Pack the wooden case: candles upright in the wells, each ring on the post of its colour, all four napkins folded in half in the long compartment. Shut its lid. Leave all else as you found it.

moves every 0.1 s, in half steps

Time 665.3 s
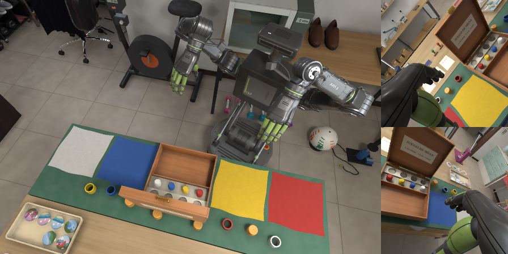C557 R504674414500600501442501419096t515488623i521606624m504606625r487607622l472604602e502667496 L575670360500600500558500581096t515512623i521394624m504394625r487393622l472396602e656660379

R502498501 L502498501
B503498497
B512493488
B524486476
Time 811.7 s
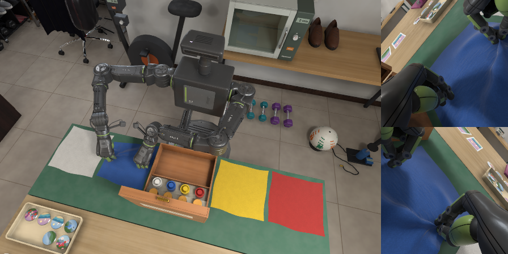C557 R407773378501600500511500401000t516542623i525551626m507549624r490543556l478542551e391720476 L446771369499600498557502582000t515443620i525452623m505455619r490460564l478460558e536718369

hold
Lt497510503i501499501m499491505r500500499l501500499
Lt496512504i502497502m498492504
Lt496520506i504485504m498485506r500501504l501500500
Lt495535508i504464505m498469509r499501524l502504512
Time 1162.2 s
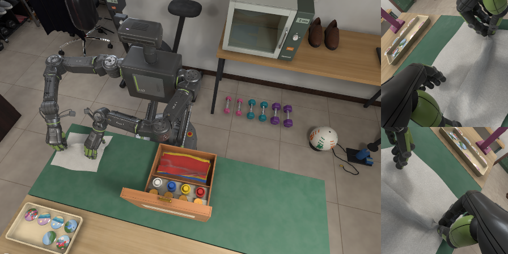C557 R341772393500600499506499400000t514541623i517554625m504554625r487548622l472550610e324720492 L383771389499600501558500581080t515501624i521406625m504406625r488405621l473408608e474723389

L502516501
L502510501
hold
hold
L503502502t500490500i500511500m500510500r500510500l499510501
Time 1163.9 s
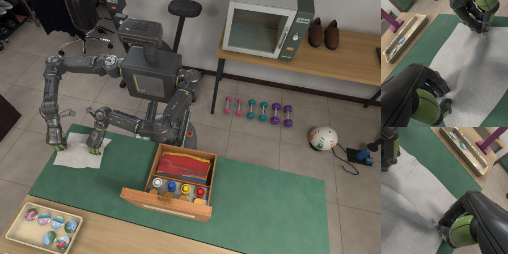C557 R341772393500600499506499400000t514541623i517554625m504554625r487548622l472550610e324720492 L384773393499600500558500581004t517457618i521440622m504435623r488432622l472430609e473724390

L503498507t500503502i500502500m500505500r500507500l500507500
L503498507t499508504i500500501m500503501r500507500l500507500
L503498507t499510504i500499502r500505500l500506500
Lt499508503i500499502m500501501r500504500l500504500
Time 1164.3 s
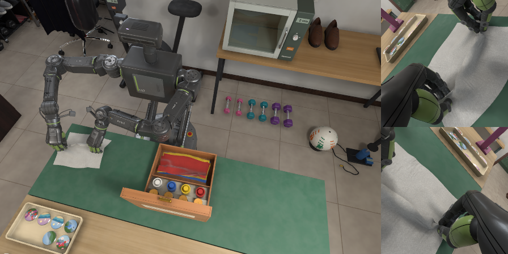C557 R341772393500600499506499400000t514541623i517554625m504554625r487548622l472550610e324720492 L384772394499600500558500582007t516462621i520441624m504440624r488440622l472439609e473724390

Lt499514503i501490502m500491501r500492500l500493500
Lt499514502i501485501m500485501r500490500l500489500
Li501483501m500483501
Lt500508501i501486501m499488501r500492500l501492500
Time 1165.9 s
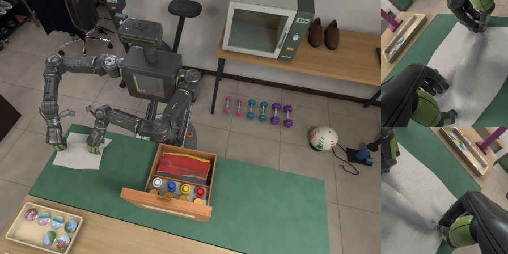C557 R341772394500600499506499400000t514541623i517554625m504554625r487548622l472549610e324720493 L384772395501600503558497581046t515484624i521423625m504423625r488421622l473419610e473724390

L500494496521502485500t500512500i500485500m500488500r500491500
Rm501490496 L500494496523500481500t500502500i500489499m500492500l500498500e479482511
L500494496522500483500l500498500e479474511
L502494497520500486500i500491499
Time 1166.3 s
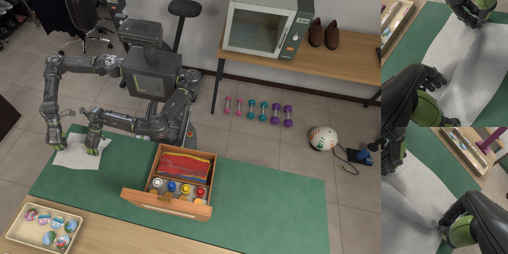C557 R342772394500600499506499400000t514541623i517554625m505554625r487548622l472549610e324720493 L384770395512598518557478579068t515495624i521413625m504412625r488413622l472411609e469721391

Rt505529485m500490495 L501496494517500487500t500499500m501497501
L501496494514500488500
L501498491510500492500i500496500
Rr500499500 L500500488505500496500i500497500
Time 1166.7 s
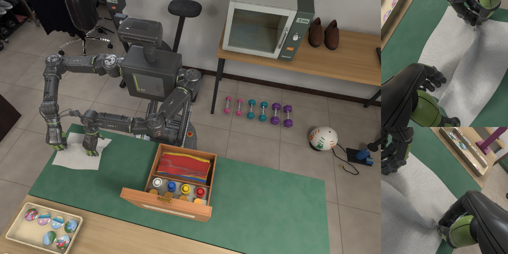C557 R341772394500600499506499400000t514541623i517554625m504554625r487548622l472549610e324719493 L384769394519594528556466576069t515494624i521410625m505411625r488413622l473412609e466720393

L500500484i500498500m499499500
L500502481501498498500
L498502480i500498500m499499500
L497500482m499499501
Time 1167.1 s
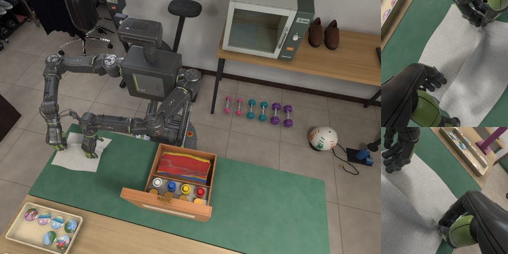C557 R342772394500600499506499400000t514541623i517554625m504554625r487547622l472549610e324719493 L384769391520593529555464576067t515494624i521412625m504412625r488413622l473412609e465720394

L497500482
L497500482m500499501
L497500482i500497500m500498500
L498502480
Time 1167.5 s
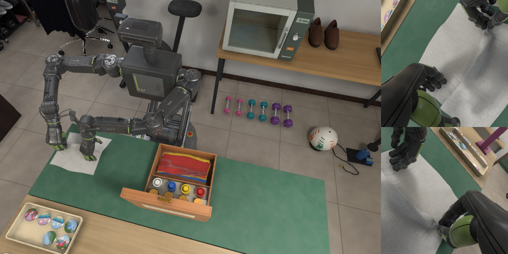C557 R342772394500600499506499400000t514541623i517554625m504554625r487547622l472549610e324719493 L383769388520593530555464576066t515494624i521412625m504413626r488413622l473412609e464719395

L498502480
L498500480
L497500482i499496500
L495500481
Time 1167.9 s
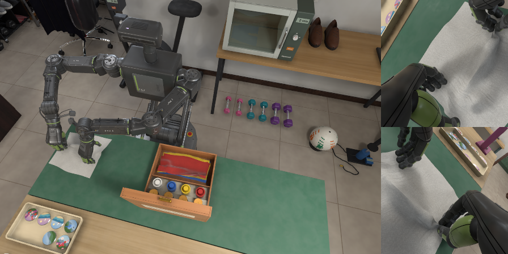C557 R342772394500600499506499400000t514541623i517554625m504554625r487547622l472549610e324719493 L382769384520593530555464576066t515494624i521413625m504413625r488413622l473412609e463719396

L495500481
L497500482i499495500
L497500482
L497500482i500495500
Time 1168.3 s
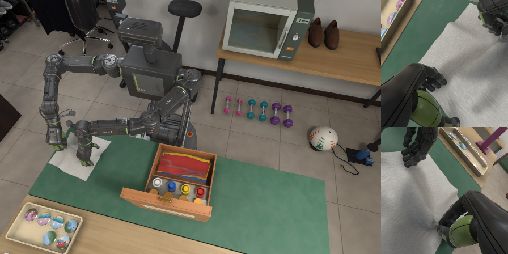C557 R342772394500600499506499400000t514541623i517554625m504554625r487547622l472549610e324719493 L380769380520593530555464576066t515494624i520414626m504413625r488413622l473412609e460719398

L501500487m500498500
Li500494500
L502502497
hold
Li500494499
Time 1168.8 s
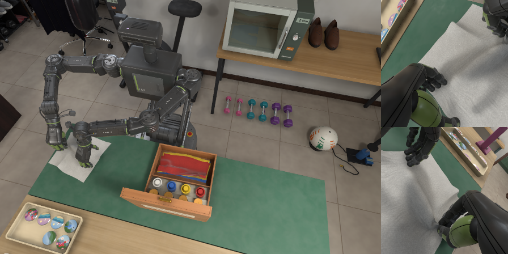C557 R342772394500600499506499400000t514541623i517554625m504554625r487547622l472549610e324719493 L380769379520593529555464576066t515494624i521414626m504412625r488413622l473412609e460719398

Li500493499
R501498498 L502496497t500495500i500500499m500505500r500504500l500502500
R501494498 L501486494497500501500i500503500
R501488498 L500482496495500504500m500505500r500504500
R503482499e498500499 L503486499490500508500t500497500i500502500m500501500r500505500l499502499e514488488
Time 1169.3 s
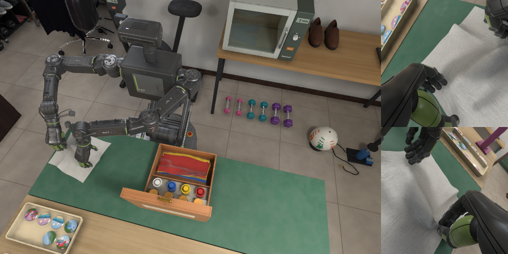C557 R341771393500600499506499400000t514541623i517554625m504554625r487547622l472549610e324719492 L380767378519594528555466576059t515490624i521416626m504417625r488416622l474417611e460718398

R503480499e502504501 L504492500488500509500t500489499i500505499m500503499r500505500l499502498
R503482499 L506496501488500509500t500496500i500502500m500502500r500501500l499500498
R502482497 L503496502488500509500t500502500m500501500r500497500l499496499
R500482496 L503498502488500509500i500499500m500499500
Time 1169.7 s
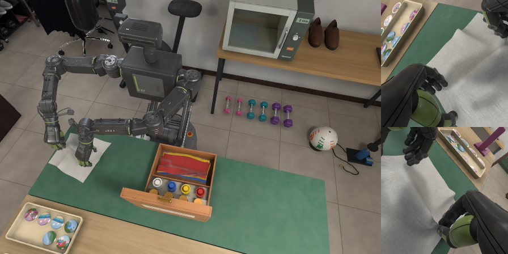C557 R341768393500600499506499400000t514541623i517554625m504554625r487547622l472549610e324720492 L380766377513597519557477579051t515485624i521418625m504419625r488419622l472417609e465717394

R502482497 L504498500488500509500m500499500
R502482497 L504498500488500509500
R501482498 L503498502488500509500
R501484498 L503498502488500509500
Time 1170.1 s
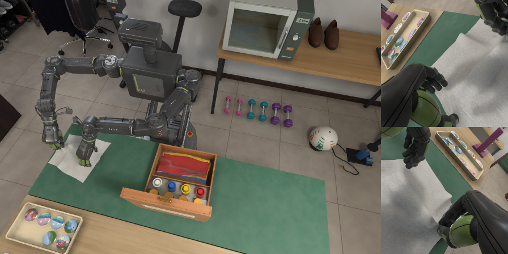C557 R341765392500600499506499400000t514541623i517554625m504554625r487547622l472549610e324719491 L380766377506599510558489580055t515488624i521418625m504418625r488417622l472415609e469717391

R502484497 L504498500489500510500
R502484497 L504498500490500508500
R501486498 L504498500491500506500
R501490498 L502498501492500505500
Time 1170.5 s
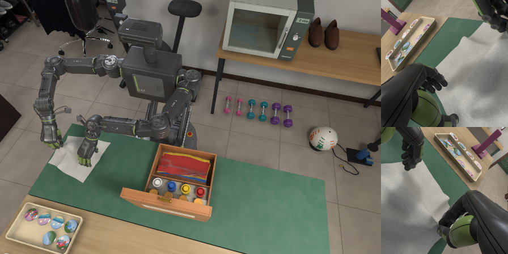C557 R341762391500600499506499400000t514541623i517554625m504554625r487547622l472549610e324719490 L380766377500600502559498581055t515488624i521418625m504418625r488417622l472415609e472718390

R500492500 L502498501495500504500
R502494501
L503498502
hold
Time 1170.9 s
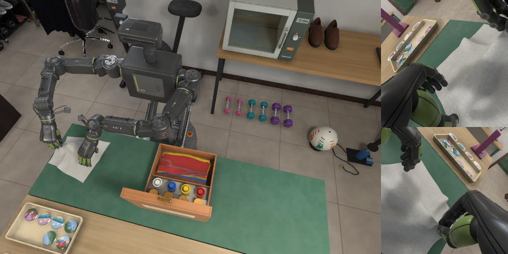C557 R341761391500600499506499400000t514541623i517554625m504554625r487547622l472549610e324719490 L380767377499600500559501581055t515488624i521418625m504418625r488417622l472415609e473718389

hold
L501506503
L501514503
L501520503
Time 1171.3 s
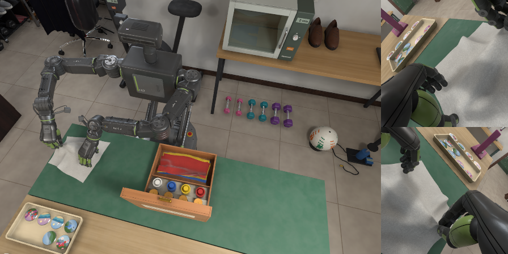C557 R341761391500600499506499400000t514541623i517554625m504554625r487547622l472549610e324719490 L380769377499600500559501581055t515488624i521418625m504418625r488417622l472415609e473719389

L502520501
L502518501
L502512501e499500502
L503506502
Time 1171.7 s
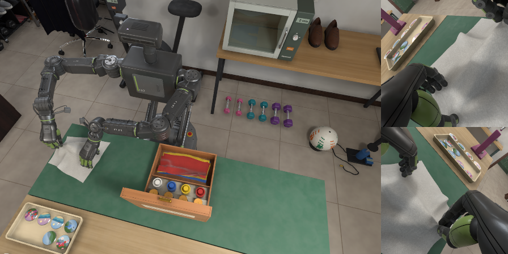C557 R341761391500600499506499400000t514541623i517554625m504554625r487547622l472549610e324719490 L380772377499600500559501581055t515488624i521418625m504418625r488417622l472415609e473721390

R502498501
hold
hold
Lt500494500i500506500m500506500r500506500l501506500
L502502501t500488500i500512500m500512500r500512500l501512500
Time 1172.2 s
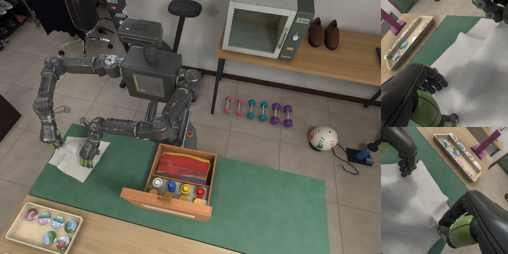C557 R341761391500600499506499400000t514541623i517554625m504554625r487547622l472549610e324719490 L380772377499600500559501581052t515488624i521421625m504419625r488420622l472418609e473720390

Li500512500r500512500l500512500
Lt500501500i500510500m500512500l500510500
Lt501487498i500504499m500502499r500504500l500504500
Lt502473494i500510497m500504498r500504500l500503500
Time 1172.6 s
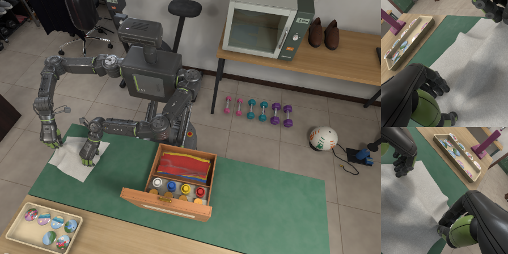C557 R341761391500600499506499400000t514541623i517554625m504554625r487547622l472549610e324719490 L380772377499600500559500581035t515482624i521433624m504431625r488431622l473430609e473720390

Lt504462488i500514495m500506497l500502500
L503502499t503469489i500514496m500508498r500504500l500504500
Lt502484494i499511498m500507499r500505500l500505500
L502498501t501492498i499508499r500505500l500505500
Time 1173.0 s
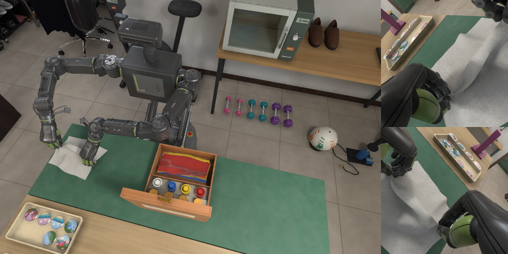C557 R341761391500600499506499400000t514541623i517554625m504554625r487547622l472549610e324719490 L380773377498600500559501581000t517455618i521441623m504439623r488436622l472434609e473721390

Lt500496500i499507499r500506500l500505500
L503502499t500500501i500505499m500502501r500505500l500505500
Lt500503502i500504499r500505500l500504500
L503502499t499506503i500502500m500501501l500503500
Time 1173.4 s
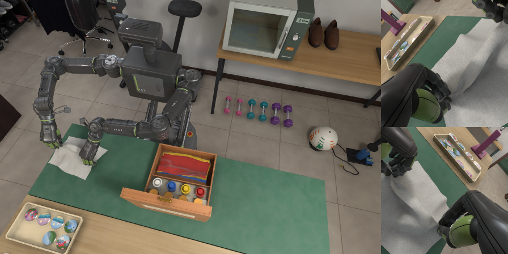C557 R341761391500600499506499400000t514541623i517554625m504554625r487547622l472549610e324719490 L380772377498600500559501581001t516458620i520443623m504441623r488442622l472440609e473720390

L503502499t499506503i500501501m500500501l500502500
Lt499506502i500499501m500499501r500502500l500502500
Ll500502500
Lt500503501m500500501r500502500
Lt500503501
Lt500501501i500500501
L503498502t501490497i500505499m500502500
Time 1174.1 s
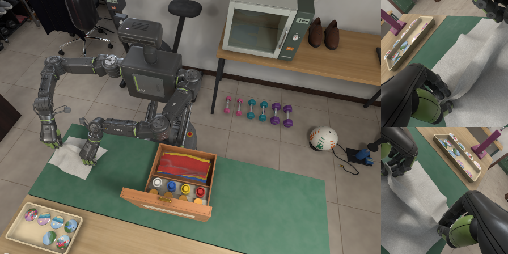C557 R341761391500600499506499400000t514541623i517554625m504554625r487547622l472549610e324719490 L379772376498600500559501581007t515464623i520443624m504441624r488446622l472443609e473720390

L503496502t502479492i500511496m500506498l500501500
L503494502t503473487i499516494m501509497r500501500l500502500
L502492501t503476488i499515494r500502500
Lt503476488l501502500
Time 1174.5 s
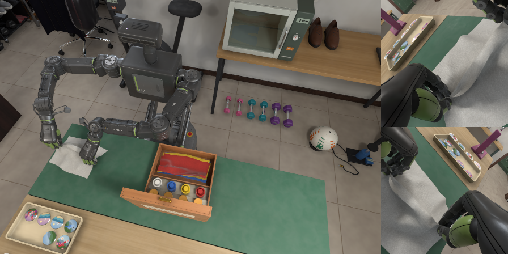C557 R341761391500600499506499400000t514541623i517554625m504554625r487547622l472549610e324719490 L380772376499600500559501581000t515459622i519445625m505445624r488446622l472445609e473720390

Lt504475487i500517493m500507497r500502500l501502500
Lr500502500l500502500
Lt504474487l500502500
Li502518492m500507497r500502500
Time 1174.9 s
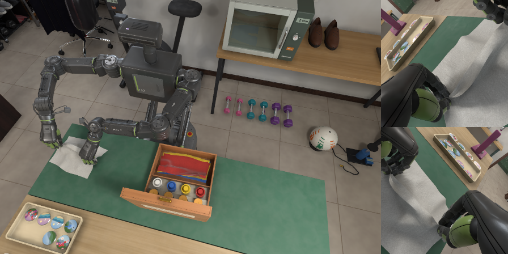C557 R341761391500600499506499400000t514541623i517554625m504553625r487547622l472549610e324719490 L379772376499600500559501581000t514459622i517445625m504445624r488449622l472447609e473720390

hold
Lm501508497l500501500
Lt503474487
Li497518492
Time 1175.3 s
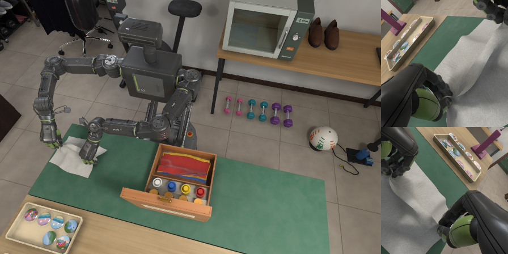C557 R341761391500600499506499400000t514541623i517554625m504554625r487547622l472549610e324719490 L380772376499600500559501581000t516457622i523445625m504445625r488450622l472448609e473720390

Lt503474487
Re500512500 L503496502i497519492
R502496501500502500500 L503488502m500509496r500501500
R502492501 L504478500500502500500l500501500
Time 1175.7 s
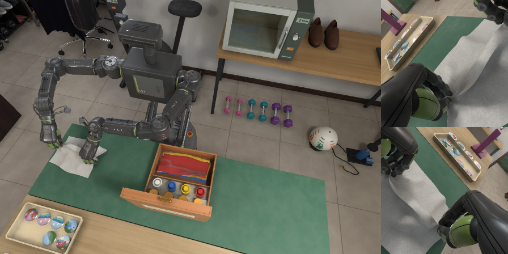C557 R341761391500600499505499400000t514541623i517554625m504554625r487547622l472549610e324721490 L380770377499600500559501581000t516458622i522445626m504446625r488451622l472448609e473721390

R500486500500502500500 L504464500t503473486
R501486503500502500500 L506456501500504500500i497520491
R501480503500504500500 L505446503
R501474503 L504442505500502500500
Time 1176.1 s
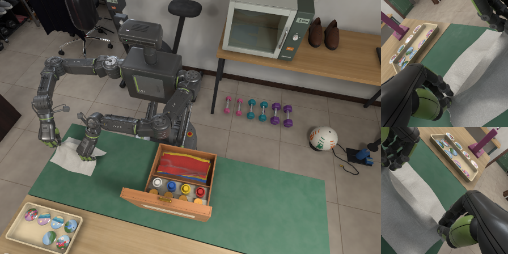C557 R340758391500600499503499400000t514541623i517554625m504553625r487547622l472549610e324720489 L380761377499600500561501580000t515457622i524446626m504446625r488451622l472449609e474716389

R502470501502502501500 L503446507498502499500i496519492m501509496r500501500l500501500
R502466501 L504448505e497464505
R503460502500502500500 L504450505501502498500e499456506
R502454504500502500500 L504450505i501521491e500456507
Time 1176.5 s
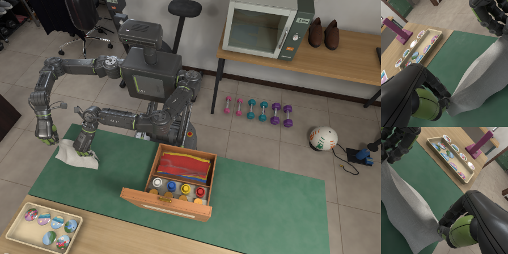C557 R340751391500600499501499400000t514541623i517554625m504553625r487547622l472549610e324719488 L381750377500600500562500579000t512457622i517445626m504445625r488452622l472450609e474709390

R504446505 L505448508500502500500t507473486m501510495e500460507
R505444503 L506446509500502500500e501454510
R507444504 L508444507e502448513
R509444505 L509444508500498500500t506473486e502456513
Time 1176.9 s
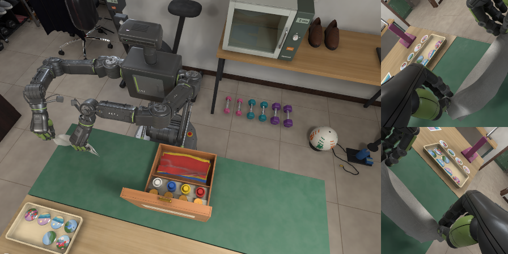C557 R341739392500600500501500400000t514541623i517554625m504553625r487547622l472549610e324717485 L382739379500600500562500578000t513457622i523447626m504445626r488452622l472450609e475699392

R509448505500498500500 L511448509r500501500e501468510
R510454506500496500500 L513454510500498500500e503464511
R516460508500496500500 L519458511500496500500e510458511
R525462508 L527462514e519464507
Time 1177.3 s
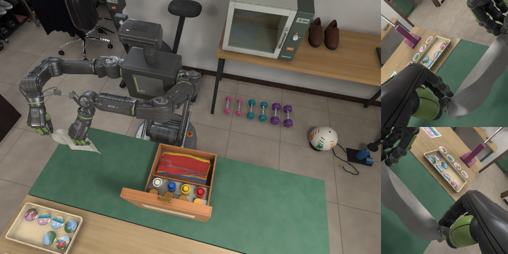C557 R343730393500600500503500400000t514541623i517554625m504553625r487547622l472549610e324715483 L384729381500600500560500580000t513457622i523447626m504445626r488453622l472450609e476690394

R539464509502496501500 L540466515500496500500m500511495
R552466511 L553468516
R561468511500496500500 L563468515500496500500l500501500
R565474509 L568474515
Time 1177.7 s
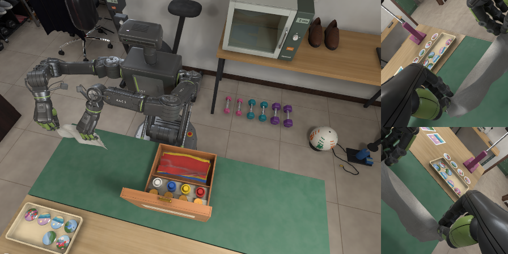C557 R354724395500600500506500400000t514541623i517554625m504553625r487547622l472549610e325713479 L396723384500600500558500581000t513456622i523447626m503446626r488453622l472451609e485685392

R566480507500498500500 L565480512500498500500
R565486504500496500500 L565486509500498500500
R562490502e505486477 L563490508501496498500e554490493
R561494500500498500500 L562494505e553490494
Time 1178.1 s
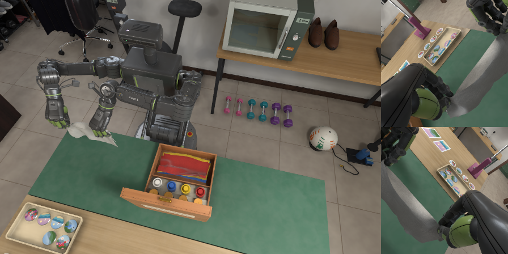C557 R368721395500600500508500400000t514541623i517554625m504553625r487547622l472549610e326711473 L409721386500600500556500583000t513456622i523447626m503446626r488453622l472451609e498683390

R561496500500498500500 L562496502500498500500e552504492
R562498498 L563498501500498500500e554514488
R566496496501498498500 L566498500
R569496495500496500500 L568496499500498500500
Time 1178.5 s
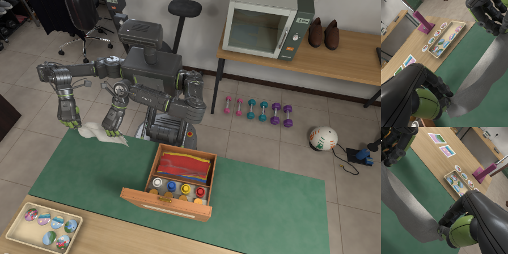C557 R381721395500600500509500400000t514541623i517554625m504553625r487547622l472549610e328708465 L423720386500600500556501583000t513456622i523447626m503446626r488453622l472451609e510685388

R568496497 L569498498
R569496495500498500500 L569496498501498498500
R570496493 L569496498501498498500
R570498493500498500500 L570498496500498500500
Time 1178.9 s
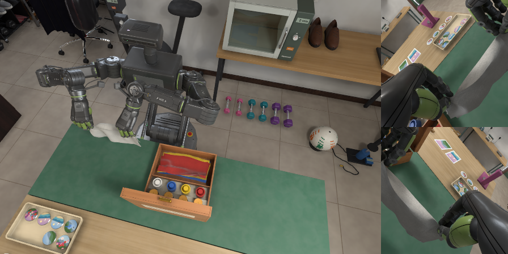C557 R396721393500600500511500401000t514541623i517554625m504553625r487547622l472549610e332705454 L437720385500600500554500584000t513456622i523447626m503446626r488453622l472451609e523687388

R570496493e529476452 L571498494500498500500
R570496493500498500500 L571498494
R570496493 L570496496
R568498492 L569498495e568514523
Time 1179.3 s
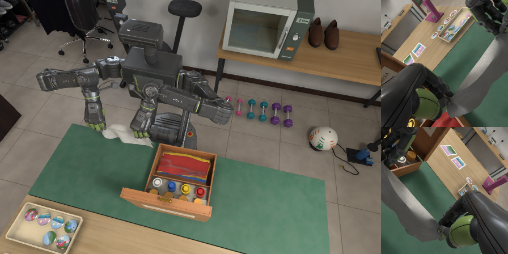C557 R411720391500600500512500401000t514541623i517554625m504553625r487547622l472549610e340700443 L453720383500600500554500584000t513456622i523447626m503446626r488453622l472451609e538691391

R566498491 L567498494
R566498491498498499500 L565498493500498500500
R565498493 L565498493
R565498493 L566498491
